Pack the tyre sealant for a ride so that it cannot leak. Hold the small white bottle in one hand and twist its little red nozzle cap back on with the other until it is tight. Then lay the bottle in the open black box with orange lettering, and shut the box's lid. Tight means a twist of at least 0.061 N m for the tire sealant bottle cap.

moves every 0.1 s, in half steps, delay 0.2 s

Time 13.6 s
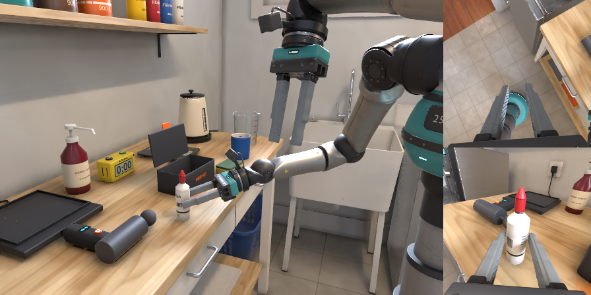C517 R476602443408526471470500595037e595573477 L526539371483594472428508569030e568489328

hold
R500500500500500500496
hold
R500500500500500500496
R500498500
R502490498 L500502500502496500500e502492500
R503478495500498500500e508500499 L502504500504490499500e504488501
R510462490500496502500e512502500 L502510502508482497500e505488503
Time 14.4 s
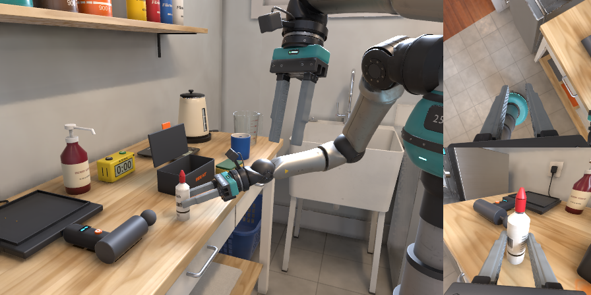C517 R476601443408526471470500595034e595573476 L526539371483594472428507569030e568489328

R519454480500492502500e515498505 L501516506511476494500e503488506
R530458464500486500500e515488516 L498518513513472494500e499490508
R541468446500480500500e513480526 L495522519513470495500
R554482431500474500500 L491526530513468495500
R563492421500470500500 L487528539516468497500
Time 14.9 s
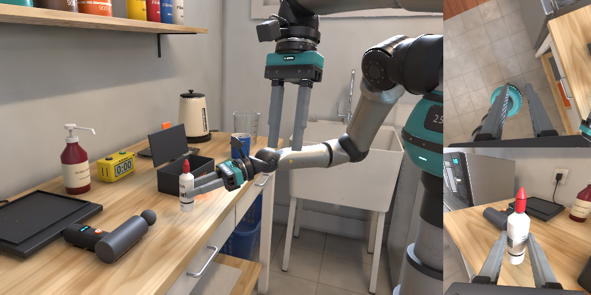C517 R481591436411526463462500592034e599571479 L526543373492597478416505553030e568487330

R566496419500468500500 L482528548516470497500
R568498418498468500500 L480528557516470497500
R568498418498468500500 L477532561514472499500
R568498418500468500500 L476538559513474502500
R565496425500470500500 L479542551510478500500
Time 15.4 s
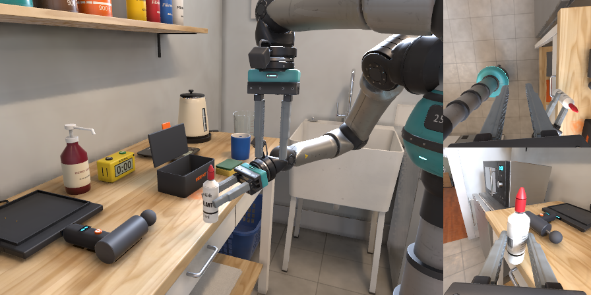C517 R499590414425526440438500578034e600564488 L521551385500600491404502527030e563493339

R559496432500472500500 L482544544508482501500
R543498449500480500500 L486536533506488501500
R527498469500488500500 L491522520504494501500
R513498483500492500500 L496510509
hold
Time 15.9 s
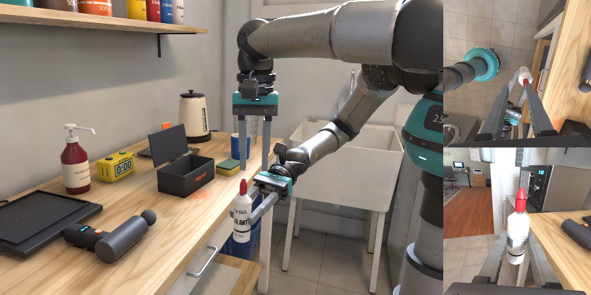C517 R514589397441526424421500562034e595561491 L516561397500600499401500510030e560500347

L500500500
R500500500
L500500498500500500496
L499504496
L497510494
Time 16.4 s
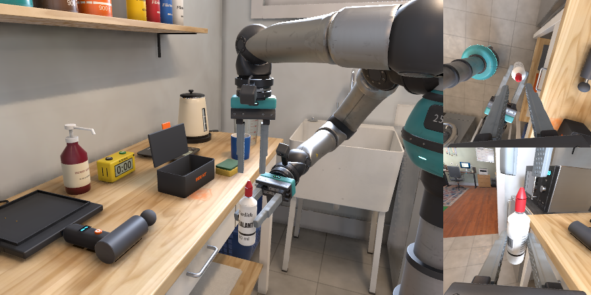C517 R515589396443526422420500559034e594561491 L516562398500600500400500510030e560500347

L496520491502500500500
L496528489
L497534492
L497534496
L500526500
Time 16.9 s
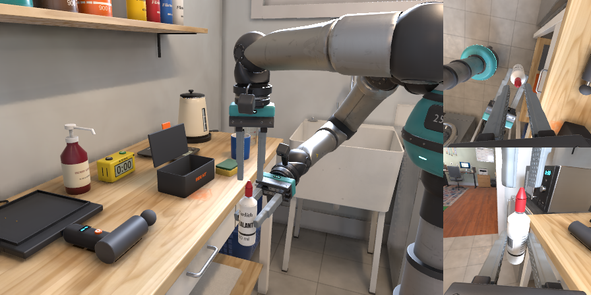C517 R515589396443526422420500559034e594561491 L515567395500600500401500510026e560504345

L500516500
L500508500
hold
hold
L500498500500500500493
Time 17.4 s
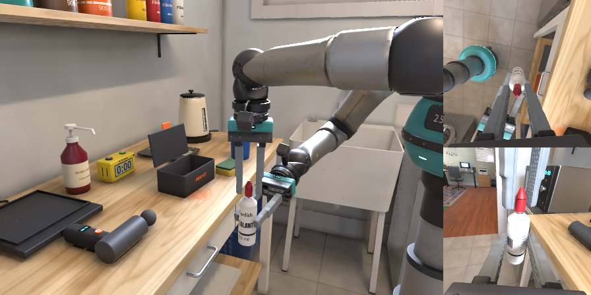C517 R515589396443526422420500559034e594561491 L515572395500600500401500510026e560506345

hold
L500500500
L500500500500500500493
hold
L500500500500500500494
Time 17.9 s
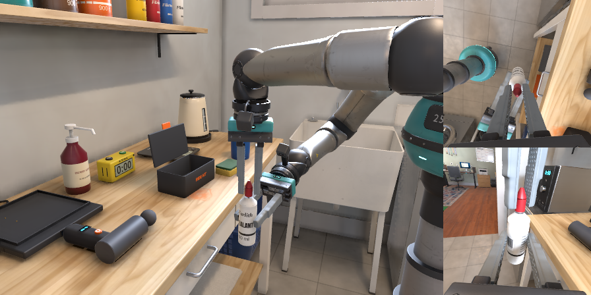C517 R515589396443526422420500559034e594561491 L515572395500600500401500510015e560506345

hold
hold
L500500500500504500500
L500500500500526500500
L500500500500554500500
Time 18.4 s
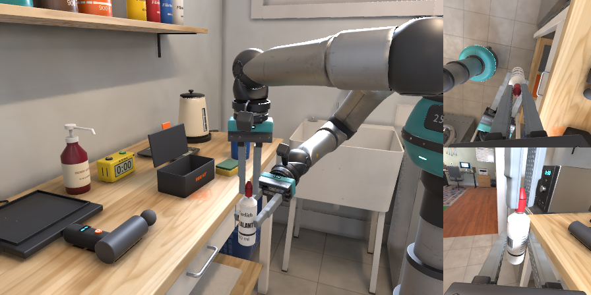C517 R515589396443526422420500559034e594561491 L515572395500600500401500511014e560506345

L500500500502582500500
L500500500502600502500
L502502500502606502500
L502502500500606500500
L500500500500608500500
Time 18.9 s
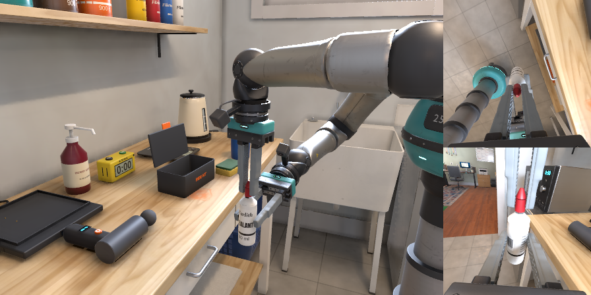C517 R515589396443526422420500559034e594561491 L515572395499600501437499577014e560507345

L500500500502608500500
L502500500502608500500
L502500500502610500500
L502502500502610500500
L500502500500608500500
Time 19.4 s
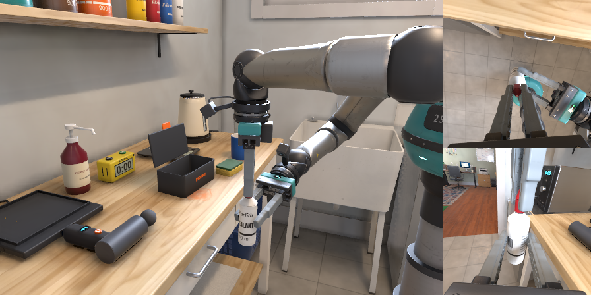C517 R515589396443526422420500559034e594561491 L515572395500600500533500594014e560508345

R498500500498502500500 L500500498500608500500
L502500500502608500500
L502500500502608500500
L502500500500608500500
L502500500500608500500
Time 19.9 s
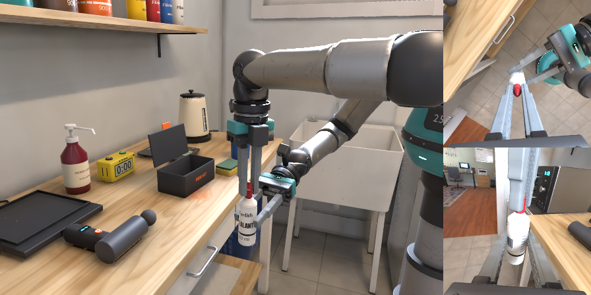C517 R515589396442526423420500560034e594561491 L515573395499600501598500521014e560509345

L502502500500610500500
R500500500 L502502498500608500500
L500500498500608500500
L500500500500608498500
L500500500500606500500
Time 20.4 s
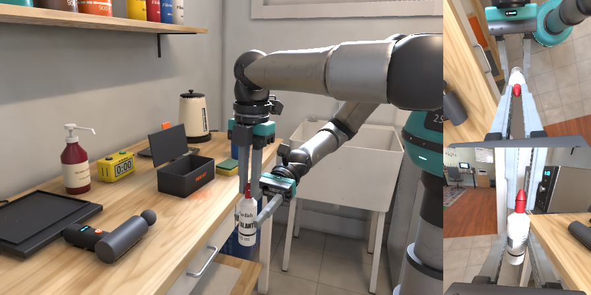C517 R515589396442526423420500560034e594561491 L515573395499600501569501427014e560510344

L500500500500596500500
L500500500500582500500
L500500500500564500500
L500500500500548500500
L502500500500536500500
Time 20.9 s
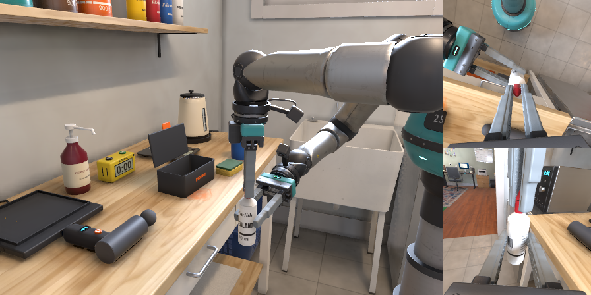C517 R515589396442526423420500560034e595561491 L515573395499600500493500400014e560511345

R502500500500498500500 L502500500500526500504
L500500500500518500500
R500500500 L500500500500512500500
L500500500500508500500
L500500500500506500500
